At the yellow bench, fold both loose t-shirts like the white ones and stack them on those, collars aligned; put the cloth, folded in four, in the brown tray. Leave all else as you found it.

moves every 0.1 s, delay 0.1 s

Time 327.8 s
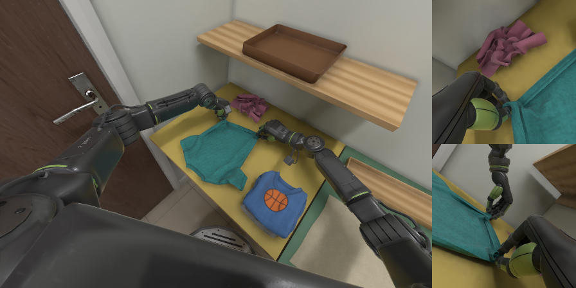C556 R549645359460582542443442559000t513537625i517551626m506545563r490543556l478542551e599607254 L509644385501600500437500422000t518454623i521439625m503451626r487450622l472449610e435585318 E514555

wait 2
Lt498490496i500506498m501504498r500498500l500498500
Lt497504500i500500499m500493500r500490500l498491501
Lt497519501i500492500m500484500r500484501l499480500
Lt496525502i500490501m500482500r500482500l499481500
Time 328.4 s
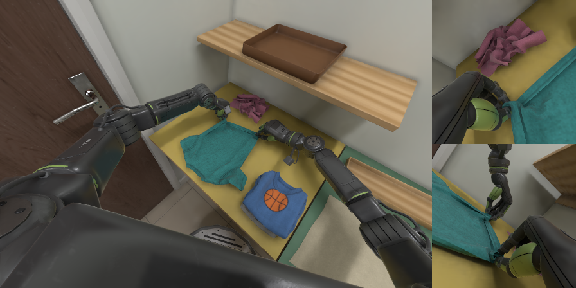C556 R549645359460582542443442559000t513537625i517551626m506545563r490543556l478542551e599607254 L508645385500600500437500423000t518455623i521438624m504447626r487445622l471444610e435585318 E514555

Lt498522501i500490501m501488499r501489499l501487499
Lt499511500i500495500m501490499r500492499l502493499
Li500499500
Lm500496500r500497500
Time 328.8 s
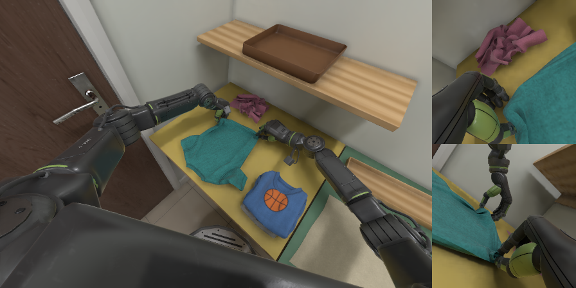C556 R549645359460582542443443559000t513537625i517551626m506545563r490543556l478542551e599607254 L508645385500600500437500423035t515479624i521428625m504430625r487429622l472426609e435585318 E514555

hold
R500499499
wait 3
L499493501
L499487502
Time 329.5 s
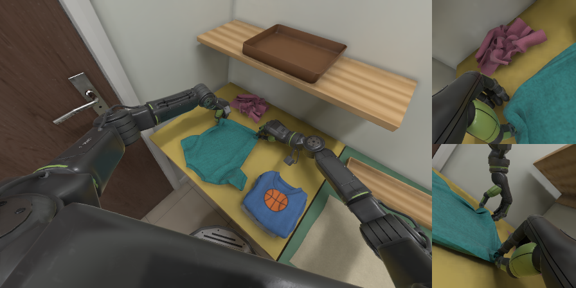C556 R549645359460582542443443559000t513537625i517551626m506545563r490543556l478542551e599607254 L508645385500600500437500423036t515479624i521428625m504428625r488427622l473425609e435585318 E514555

L499484503
L498485502
L497483503
L496482503
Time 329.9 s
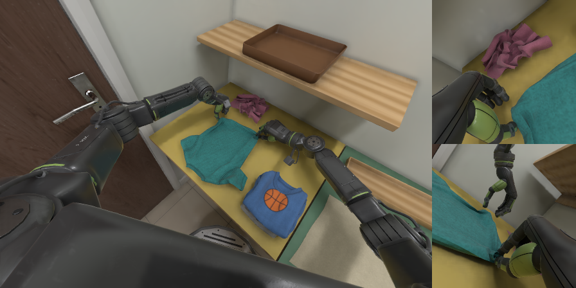C556 R549645358460582542443443559000t513537625i517551626m506545563r490543556l478542551e599607254 L508638387500600500437500423036t515479624i521428625m504428625r488427622l473425609e434583319 E514555

L495481502e496489504
L495482502
L497489501
hold
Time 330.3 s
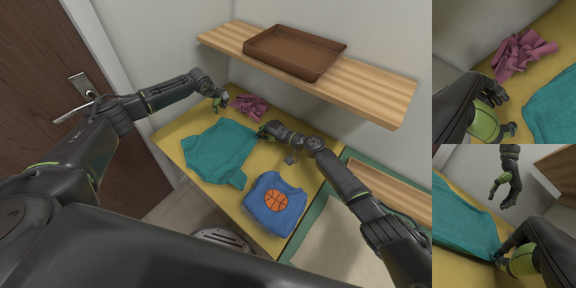C556 R549645358460582542443443559000t513537625i517551626m506545563r490543556l478542551e599607254 L506631388500600500437500423036t515479624i521428625m504428625r488427622l473425609e432579320 E514555

hold
L500499499
R500499499499500500500
R502499500494499499500
R504498501488497499500
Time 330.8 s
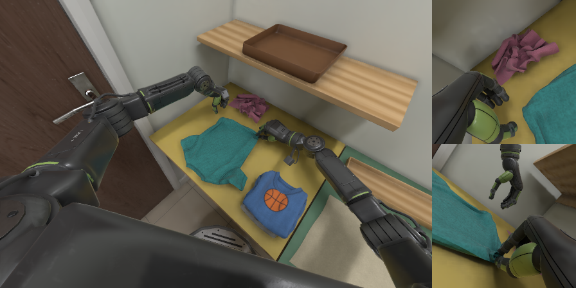C556 R549645358460582541443443559000t513537625i517551626m506545563r490543556l478542551e599607254 L506631388500600500437500423036t515479624i521428625m504428625r488427622l473425609e432578320 E514555

R505498501486497499500
R506499501486497498500e503480519
hold
R501497499497500499500
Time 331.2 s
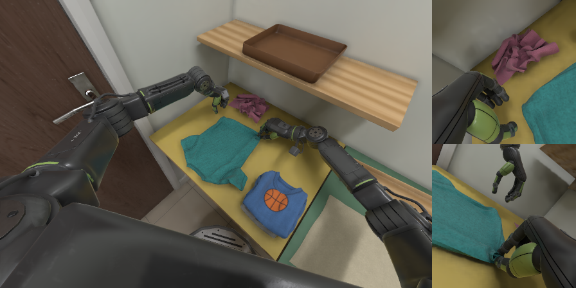C556 R551646358461589523439456566000t513537625i517551626m506545563r490543556l478542551e601599261 L506631388500600500437500423036t515479624i521428625m504428625r488427622l473425609e432578320 E514555

R500499498499500500500
hold
R499499499
hold
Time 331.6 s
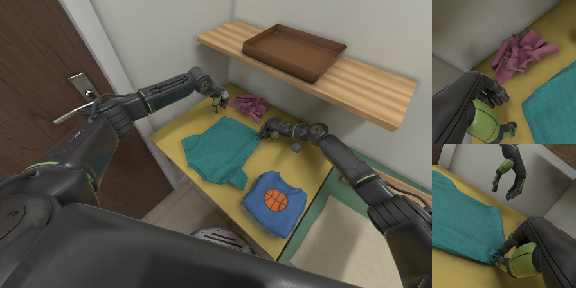C556 R552646358461590520439458567000t513537625i517551626m506545563r490543556l478542551e601598262 L506631388500600500437500423036t515479624i521428625m504428625r488427622l473425609e432578320 E514555

Rt503518494i503483493m500500501r500500501
R500499499t502506497i500496497m500499505r500498503l501498502
Rt502492499i499513500m500499506r500498505l500499504
Rt502487500i498517500m500498508r500498508l500498505
Rt502485500i498519500m500498505
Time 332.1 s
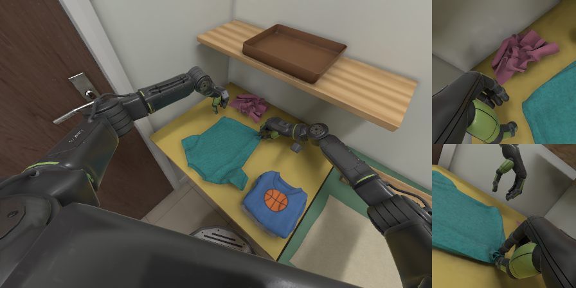C556 R551646358461590520439458567000t513537624i516553625m506544567r490541559l479540553e601598262 L506631388500600500437500423036t515479624i521428625m504428625r488427622l473425609e432578320 E514555

Rt500491500i499510500m500499504l500500502
Rt500498500i500503500m500500502r500500502l501500502
Rm500501502
Rr500500501l500500502
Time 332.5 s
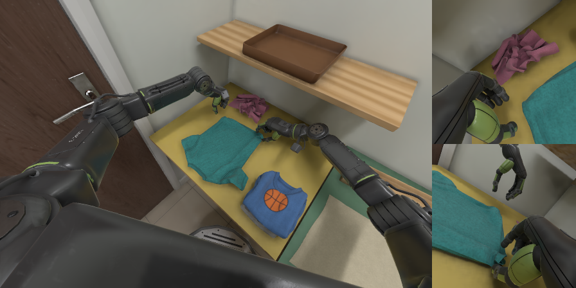C556 R551646358461590520439458567018t515524624i515570625m506543573r490540566l479539558e601598262 L506631388500600500437500423036t515479624i521428625m504428625r488427622l473425609e432578320 E514555

Rl500500502
R501499499
hold
hold
R500498498
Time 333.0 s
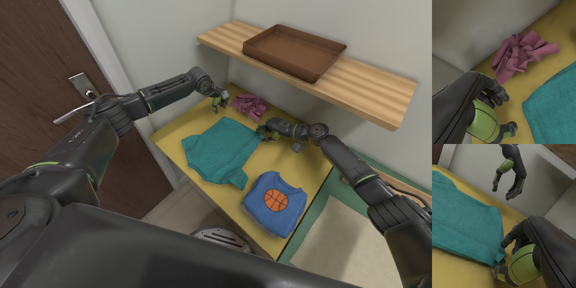C556 R552646358461590520439458567017t515524624i515570625m506543574r490540566l479539559e601598262 L506631388500600500437500423036t515479624i521428625m504428625r488427622l473425609e432578320 E514555

hold
R500499499
hold
hold
R500493498500500497500
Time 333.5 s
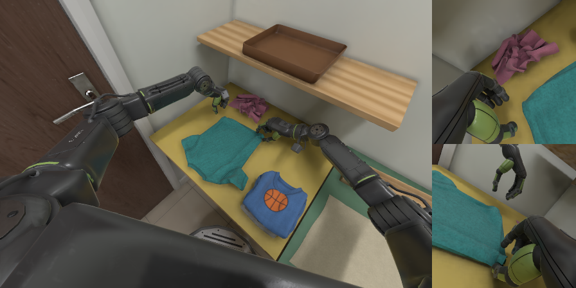C556 R552646358461590520439458567017t515524624i515570625m506543574r490540566l479539560e602598262 L506631388500600500437500423036t515479624i521428625m504428625r488427622l473425609e432578320 E514555

R501489497500499493500
R502487497500499492500
R501488496500500493500
R500488494501500491500
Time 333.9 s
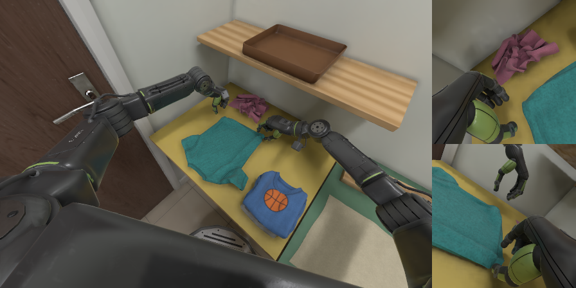C556 R552642358468593520435463567017t515524624i515570625m506543574r490540566l479539560e605595262 L506631388500600500437500423036t515479624i521428625m504428625r488427622l473425609e432578320 E514555

R499488492502500490500
R499488492503500489500
R499489492504500490500
R499493495502500494500e506489501
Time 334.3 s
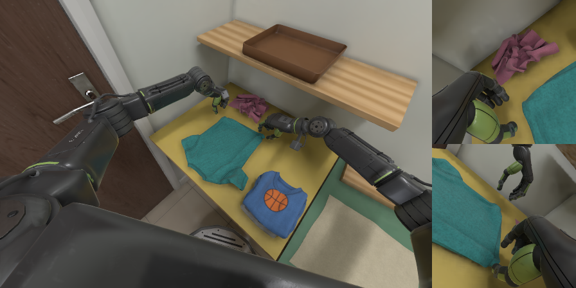C556 R553638355482596522431471566017t515524624i515570625m506543574r490540566l479539560e610588262 L506631388500600500437500423036t515479624i521428625m504428625r488427622l473425609e432578320 E514555

R500497498
hold
hold
hold
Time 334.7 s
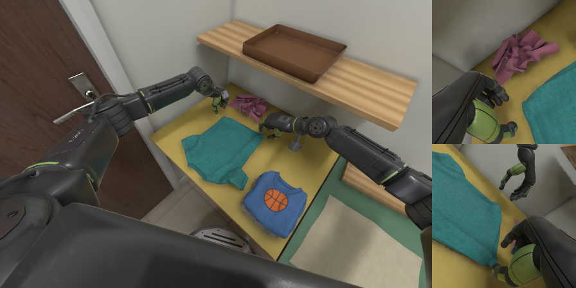C556 R553636354487596524429474566017t515524624i515570625m506543574r490540566l479539560e612585262 L506631388500600500437500423036t515479624i521428625m504428625r488427622l473425609e432578320 E514555

Rt500496501i500505501m500500504r500500501
Rt500485502i500517502m499503520r500499514l501498505
Rt500474501i503526501m498523543r498511539l501500525
Rt500470498i503528497m496555545r497539553l497523546
Rt500477497i504518497m498553530r496564540l492558539
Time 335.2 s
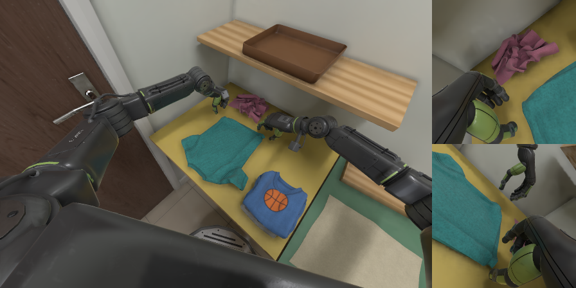C556 R553636354487596524429474566041t515511626i516586628m505546596r490539582l480537567e612585262 L506631388500600500437500423036t515479624i521428625m504428625r488427622l473425609e432578320 E514555

Ri504510497m500537509r499550518l492560519
Ri503504499m501517500r501527501l496543497
Rm501509500r501513498l500515495
Rl500507496
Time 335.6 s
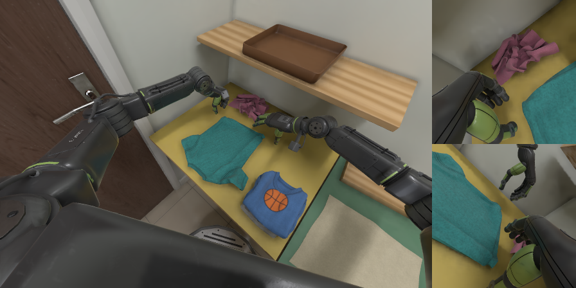C556 R553636354487596524429474566096t515489623i521605624m504601626r487599623l472598606e612585262 L506631388500600500437500423036t515479624i521428625m504428625r488427622l473425609e432578320 E514555

Rm500502500r500505499l500503498
Rt500508501i500494501m500496499r500496500l500496502 L500498498r500502500l500502500
R499499499501500499500t500516501i500484501m500488499r500488500l500489505 L501497489500505499500t501495500i500503500m500501500
R499499499501500498500t500515501i500485501m500488500r500489500l500489505 L503496478500511499500t500498500i500502500m500502500
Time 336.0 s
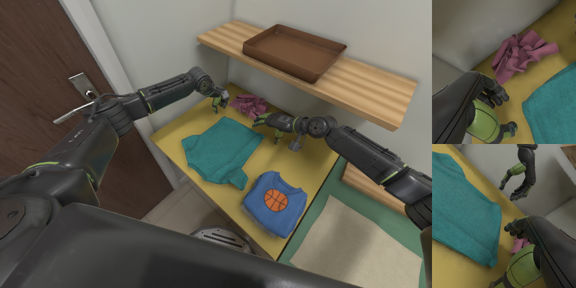C556 R553636354487596524429474566096t515490623i521604624m504605625r488606622l472601604e612585262 L506631388500600500437500423036t515479624i521428625m504428625r488427622l473425609e432578320 E514555

R499499499500500498500t500513500i500487500m500487500r500489500l500488503 L503495473501514499500t501495500i500503500m500501500
R499499499500500498500t500513500i500488500m500487500r500489500l500488501 L503494472501515499500t500501500i500499500m500501500
R498500499501500498500t500514500i500488500m500488500r500489500l500489500 L504495472500515499500t500501500i500499500
R498500499501500498500t500513500i500488500m500488500r500489500l500491499 L504496472500514500500i500499500
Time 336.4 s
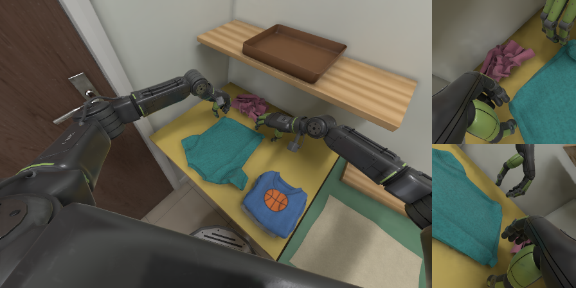C556 R553636354490596525428476565064t515508624i521585625m504589625r488591622l473584610e612585262 L507629378501600501423502436030t515475624i521431625m504429625r488429622l473427609e426579318 E514555

R499500499500500498500t500510500i500488500m500488500r500488500l500491500 L504495473500514500500
R499499499500500498500t500508500i500495500m500488500r500488500l500496500 L504495473500514499500
R499499499501500498500t500502500i500495500m500495500r500489500l500496500 L504495473500515499500
R499499499501500498500t500502500i500497500m500495500r500494500 L503495473500515499500
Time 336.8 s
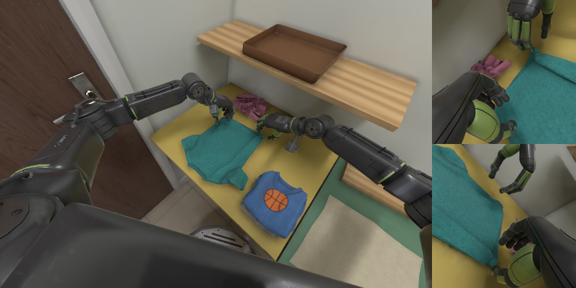C556 R553637354493597525428477565035t515522624i521571625m504573625r488576622l472572609e612585263 L509628366502600501411502455032t515477624i521429625m504430625r488429622l473427609e421580316 E514555

R499499499501501498500i500498500m499500500r500497500 L504495472500514499500
R499499499501501498500t501507498i500496499m500498499 L504495472500514499500
R499499499501500498500t500502500i500499500m500499500 L504495473500514500500e497497500
R499499500500500498500t501507499i500496500m500498500 L504495473500514500500
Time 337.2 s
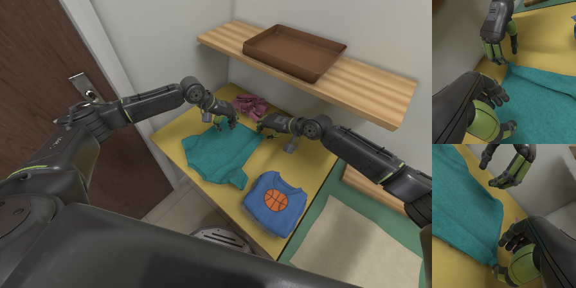C556 R553637354496596526427479565030t515525624i521568625m504570625r488569622l472571609e612585263 L511626354504600501403504476032t515477624i521429625m504430625r488429622l473427609e418580315 E514555

R499500500500500498500t500499500i500501500m500501500 L505497473499515499500
R499500499500500498500t500498500i500501500m500499500 L506500472499515499500
R499500499499500498500 L507501472500515499500
R499500499 L507501472500515499500
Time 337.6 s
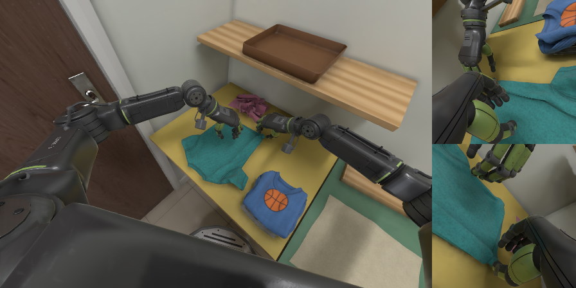C556 R552637354499596526427481565026t515527624i521567625m504569625r488569622l472571609e611584264 L513625342504600500400504498032t515477624i521429625m504430625r488429622l473427609e417580315 E514555

R499501499499501498500 L507501473499515499500
R499501499 L507501473499515499500
R498500500500500498500 L507501473500515499500
R499500499500500498500 L507501472500515500500
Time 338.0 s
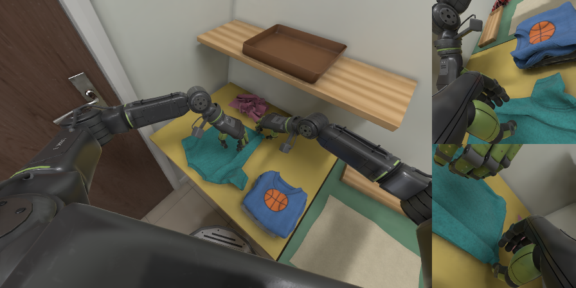C556 R552638354501597525427484566028t515526624i521568625m504568625r488569622l472571609e610584265 L516626330506600498403506521032t515477624i521429625m504430625r488429622l473427609e419582315 E514555

R499500499499500498500 L507500472500515500500
R499501499499501498500 L507500473500515499500
R498501500499501498500 L507501473499515499500e510502503
R498500499499500498500 L506502474499514499500
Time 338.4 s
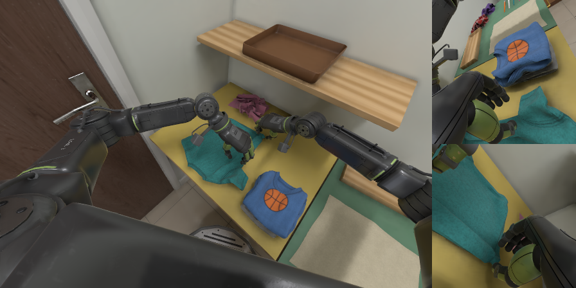C556 R552639354504597524427487567028t515525624i521568625m504568625r488569622l472571609e609584266 L519627318506600498410506544032t515477624i521429625m504430625r488429622l473427609e423584315 E514555

R499500499 L504505482500509499500
R499501500500500499500 L502510492
R499502500499501499500 L501513497
R499502500499501499500 L500514498
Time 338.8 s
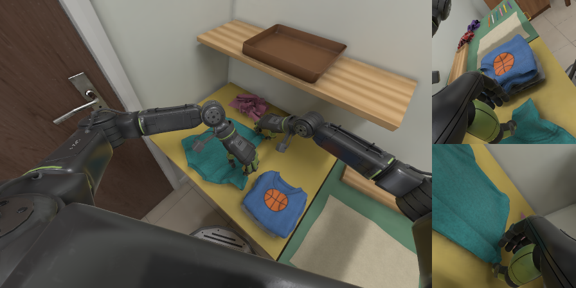C556 R551639355506597523427489567028t515525624i521568625m504568625r488569622l472571609e609584267 L521630311506600496417507556032t515477624i521429625m504430625r488429622l473427609e426585316 E514555

R499501499499500499500 L500514498
R499501499499500499500 L500513498
L500507498
R500500499
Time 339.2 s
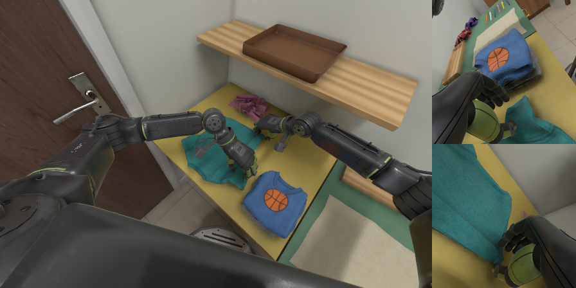C556 R551641355508597521427491568028t515525624i521568625m504568625r488569622l472571609e608584268 L521636310506600496417507556032t515477624i521429625m504430625r488429622l473427609e427589314 E514555

hold
hold
R500503500 L500505498
R500506500 L500510497
R499508499 L500512496
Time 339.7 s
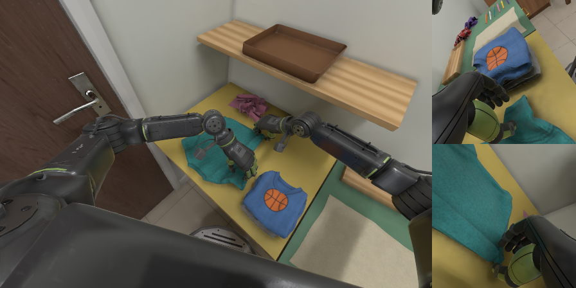C556 R551642355508597521427492568028t515525624i521568625m504568625r488569622l472571609e607585268 L522638310506600496417507555032t515477624i521429625m504430625r488429622l473427609e427589314 E514555

R499508499 L500512496
R499508500 L500511496
R499506500 L500510496
R499503499 L500506497
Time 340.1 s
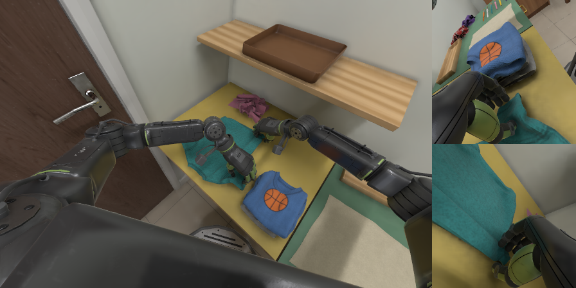C556 R551646355508597521427492568028t515525624i521568625m504568625r488569622l472571609e606587268 L522643309506600496417507555032t515477624i521429625m504430625r488429622l473427609e427592312 E514555

hold
R500499499
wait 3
R500501500 L500501499
R500502500 L500503499
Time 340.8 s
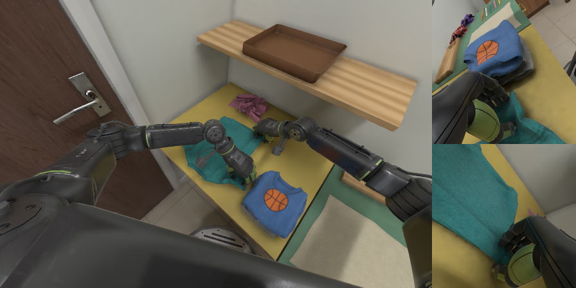C556 R551647355508597521427492568028t515525624i521568625m504568625r488569622l472571609e606587268 L522645308506600496417507555032t515477624i521429625m504430625r488429622l473427609e427593312 E514555

R499502499
hold
hold
hold
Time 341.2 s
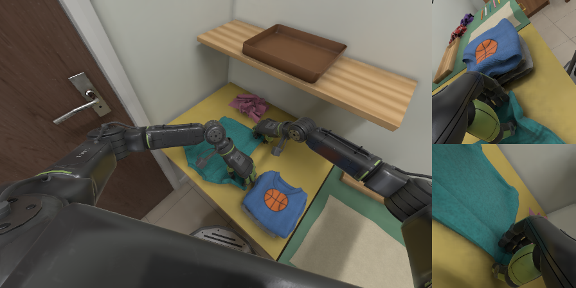C556 R551648355508597521427491568028t515525624i521568625m504568625r488569622l472571609e606588268 L522646308506600496417507555032t515477624i521429625m504430625r488429622l473427609e427593312 E514555

L499500499
R500500499
L500500500
hold
L500499499
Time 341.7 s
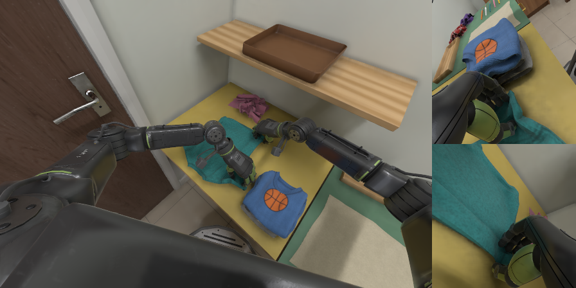C556 R551648355508597521427491568028t515525624i521568625m504568625r488569622l472571609e606588268 L522646308506600496417507555032t515477624i521429625m504430625r488429622l473427609e427593312 E514555

Rt500500501
hold
R500500499 L499500499
R500501499i500500501
L500500499
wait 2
